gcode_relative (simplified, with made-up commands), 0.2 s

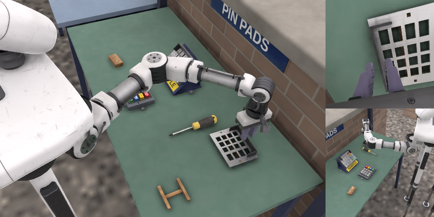R 771 -240 54, 0 -2 -100, -95 30 -1, 21. Base. Camera 107 -564 913, 43 53 -73, 78 -62 1

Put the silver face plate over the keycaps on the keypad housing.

G91 G1 X0.1 Y0.9 Z-7.5 A0.0 B0.0 C0.0 S18.0
